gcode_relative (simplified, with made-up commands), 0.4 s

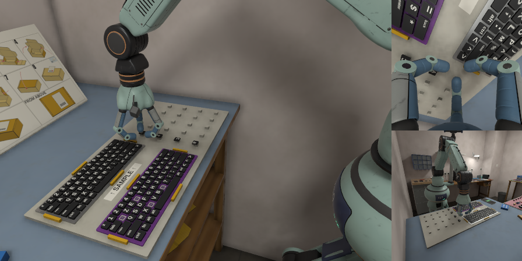R 545 -26 39, 0 1 -100, 100 1 0, 27, tips 0 -21 133, 18 11 133, -18 10 133. Base. Camera 180 513 435, 31 -80 -52, -94 -35 -2

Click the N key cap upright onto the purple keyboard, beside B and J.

G91 G1 X23.4 Y-38.3 Z-13.2 A0.1 B-0.4 C-0.5 S26.4
